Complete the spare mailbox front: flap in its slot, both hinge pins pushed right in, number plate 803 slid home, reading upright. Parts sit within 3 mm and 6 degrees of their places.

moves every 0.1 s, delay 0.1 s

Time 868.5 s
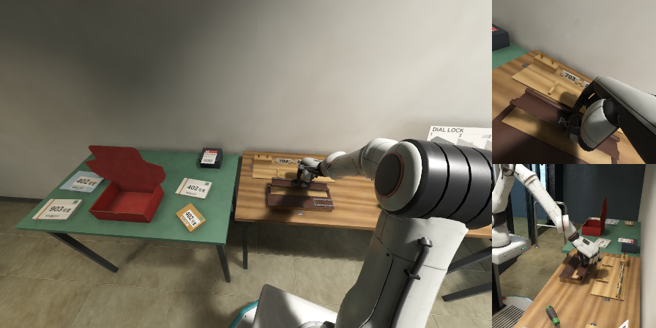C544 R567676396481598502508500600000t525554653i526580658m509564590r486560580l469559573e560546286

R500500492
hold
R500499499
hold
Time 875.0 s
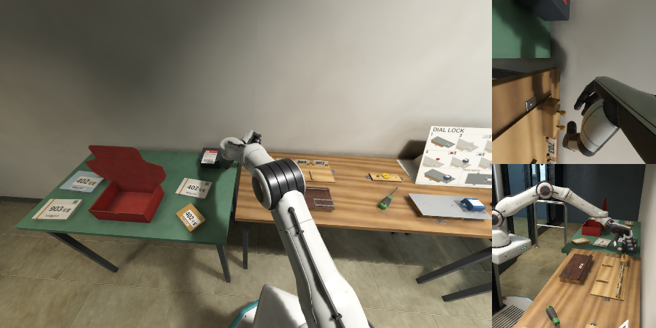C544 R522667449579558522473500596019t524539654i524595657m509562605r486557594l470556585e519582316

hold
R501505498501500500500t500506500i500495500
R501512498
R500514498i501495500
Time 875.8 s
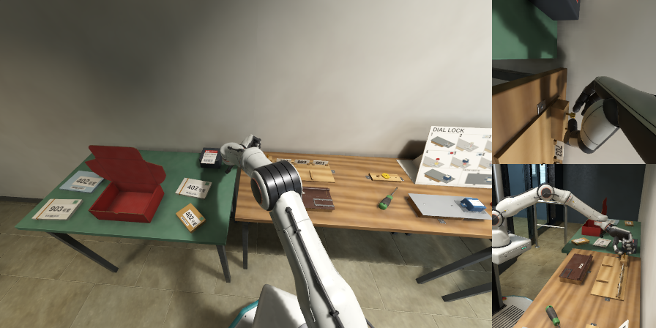C544 R522674449579557523473499596008t524545654i525586657m509562605r486557594l470556585e518585318

Rt500503500i500495500
R500499499t500504500i501495500
Rt500504500i501494500
Rt500504500i501494499
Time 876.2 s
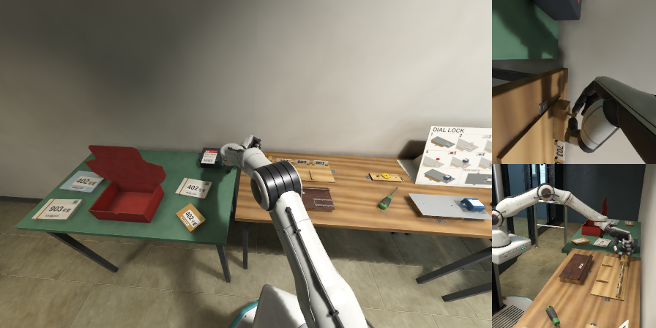C544 R522675449579557523473499596001t524549655i526580658m509562605r486557594l470556585e518585318

Rt500501499i500498498l501500499
Rt501504497i501495496m500500497r500501497l501500497
Rt501508496i501492495m500499495r500500496l501500496
Rr500500496l501500496
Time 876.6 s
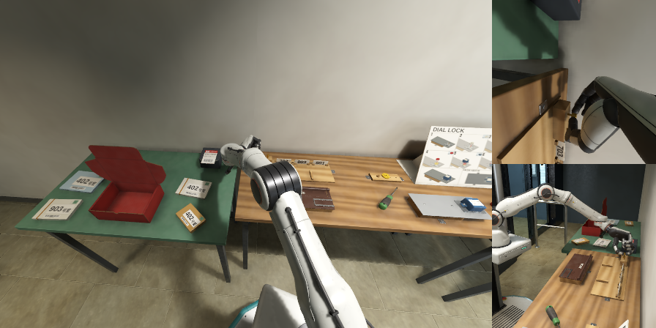C544 R522675449579557523473499596000t524550654i526579656m509562602r486557591l470556582e518585318

Rt501509496i501491496m500500495r500500496l501501496
Rt501509497m500500495r500500496l501501496
Rm500500496r500501496l500501497
Rm500500496r499501496l500500497
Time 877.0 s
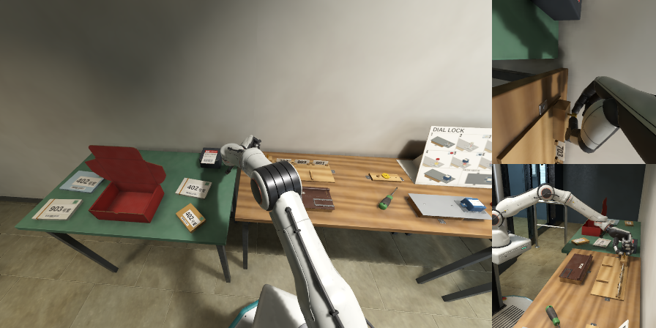C544 R522675449579557523473499596000t524550654i526579656m510562596r487557586l470557577e518585318

R500498498m500500496r499501496l500501497
Ri502491496m500500496r499501496l500501497
Rm500501496l500501497
hold
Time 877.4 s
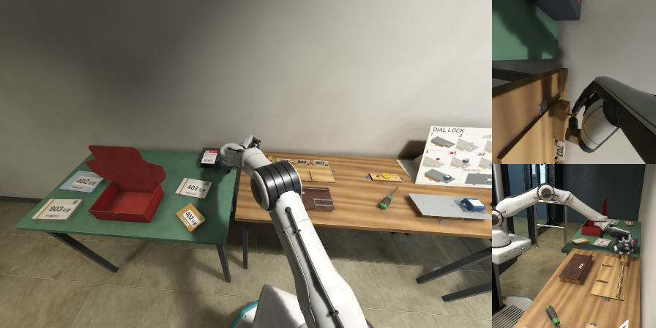C544 R522675449579557523473499596000t524550654i526579657m510562591r486558581l469558574e518585318

Rm500502498r500502499l500501499
R500493499
R500483498
R500474497500499499500r499502499
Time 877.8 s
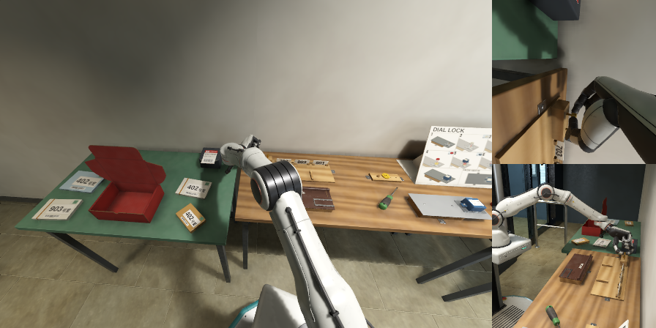C544 R522672449579557523473499596000t524550654i527579657m510564589r486560580l469559573e518584317

R501469496499499499500
R500475492494494498500
R499485485486487495500
R498493479481483493500
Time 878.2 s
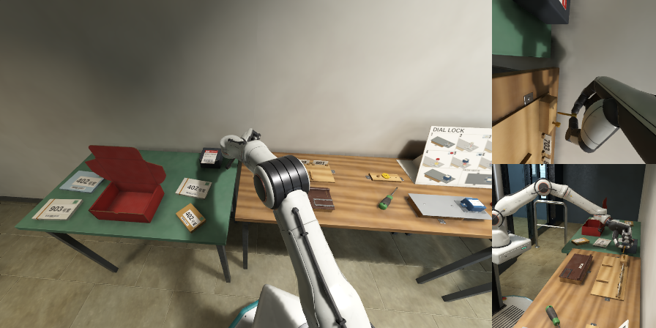C544 R522662445579556526463510592000t524550654i527579657m510564589r485561580l469559572e520575313

R497496477479481493500
R497498477479481494500
R497498478480482494500
R498499479480483494500
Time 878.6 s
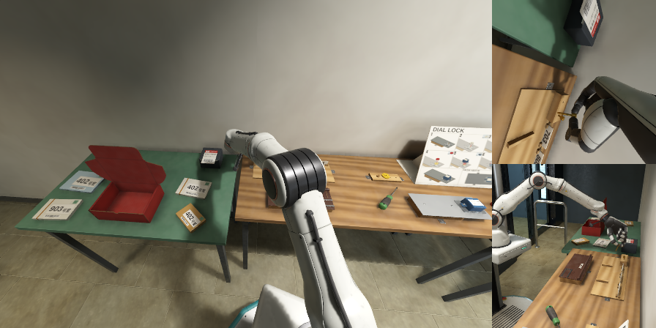C544 R520662436577555531443541571000t524550654i527579657m510564589r485561580l469559572e524566308

R498500479480483494500
R498502479480483494500
R498502478479482494500
R498503478478482493500
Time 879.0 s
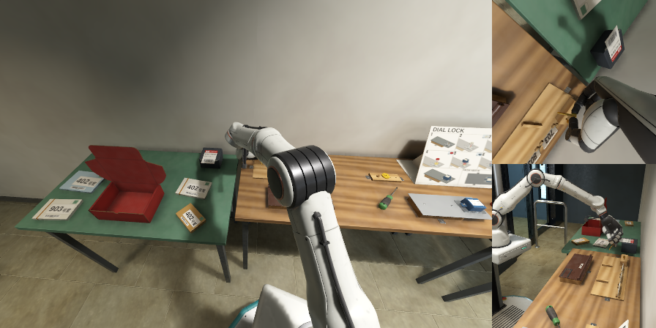C544 R519663428574556536433564538000t524550654i527579657m510564589r485561580l469559572e526564306

R498504478478482493500t503508496i501492496
R497505477478482493500
R497506476478481493500
R497506477478482493500
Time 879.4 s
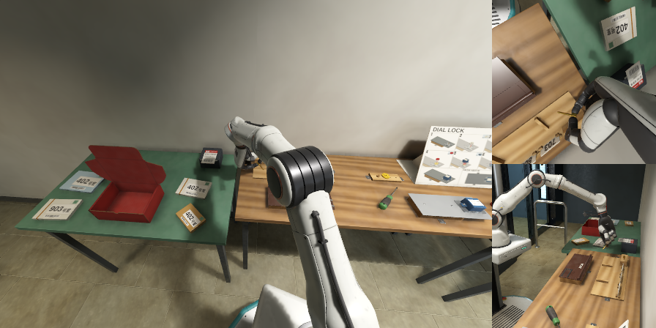C544 R517665419570560539436577497000t525550654i526579657m510564589r485561580l469559572e525566308

R498508477478481492500
R498509478478481492500
R498510477478482492500
R497510477478482491500
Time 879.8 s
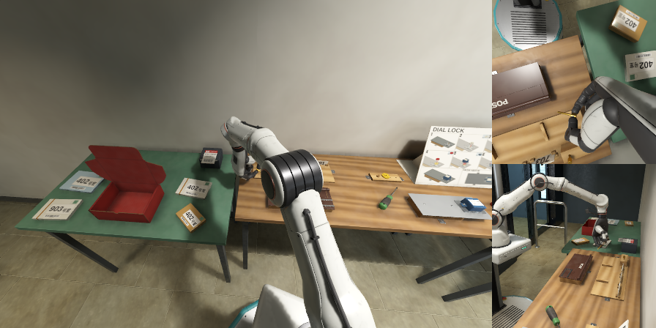C544 R516669410565564540452576455000t525550654i526579657m510564589r485561580l469559572e522572311

R497512477478481491500
R497512478479482492500
R498512479480483492500
R499513482483486492500
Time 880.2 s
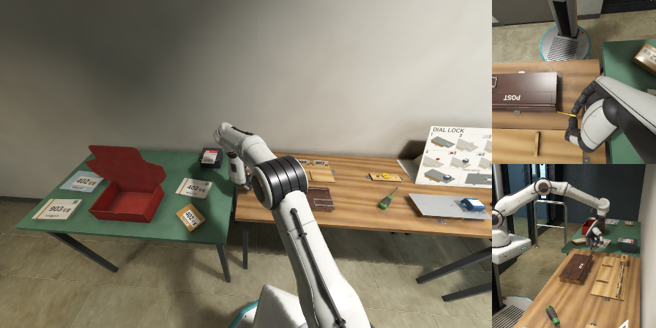C544 R514674401562569538478561424000t525550654i526579657m510564589r485561580l469559572e517579314

R502515486487489494500
R504515490491493496500
R505513494
R503508497499500499500
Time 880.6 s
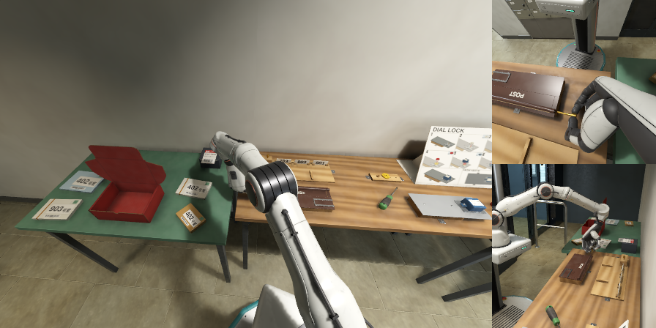C544 R515681397561570536491551414000t525550654i526579657m510564589r485561580l469559572e515584316

R502503498
hold
hold
R503499499500499499500
R506500499499498498500
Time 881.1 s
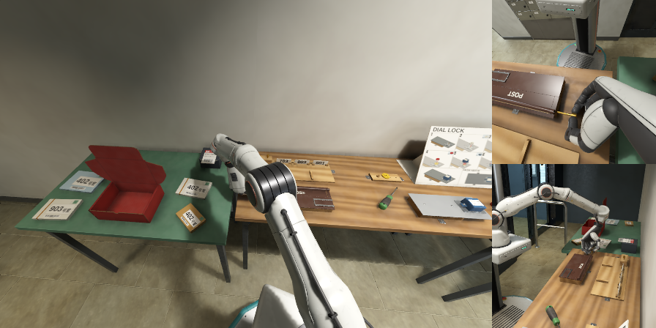C544 R516682396562570535491551414000t525550654i526579657m510564589r485561580l469559572e515585316

R506499499
R505499499
R504499499
R504499498
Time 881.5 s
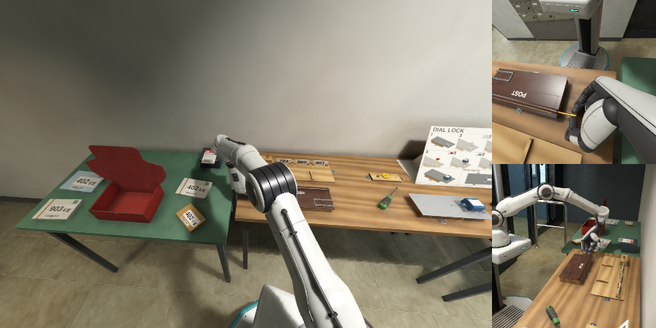C544 R518682397562570536494550414000t525550654i526579657m510564589r485561580l469559572e515585317

hold
hold
hold
R503499499
